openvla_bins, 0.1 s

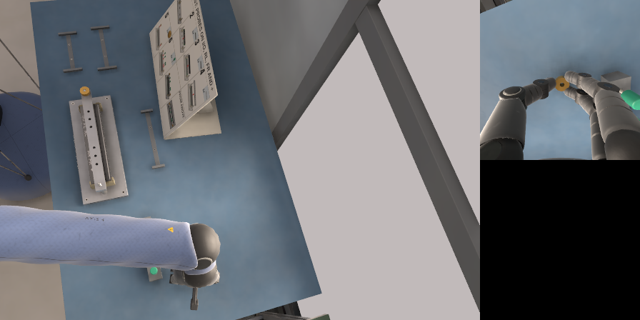R -132 331 1063, -16 35 92, -98 -13 -12, 14, tips 0 -18 176, 15 18 178, -15 19 177. Base. Camera 2002, 16 -34 -93

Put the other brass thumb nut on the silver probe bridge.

128 122 119 128 127 125 0 128 128 128 128 127 128 128 128 128 128 128 128
